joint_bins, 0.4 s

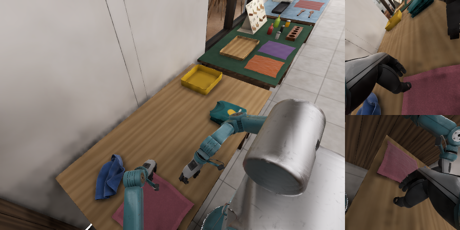R joints 56 23 -71 126 42 -77 22, 351 31 864, 1 0 -100, 41 91 0, 30, tips 15 24 125, 21 69 125, 4 69 125. L joints 58 39 -53 99 70 -66 -16, 519 127 861, 0 0 -100, -46 89 0, 29, tips 15 -25 124, 21 -69 125, 4 -69 125. Torso joints 267. Base. Camera 167 311 1719, 45 -49 -75, -78 -62 -7

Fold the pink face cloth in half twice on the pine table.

127 106 115 114 125 132 117 78 128 128 128 128 128 128 128 128 128 135 116 126 98 149 124 82 77 128 128 128 128 128 128 128 128 128 128 128 128 128
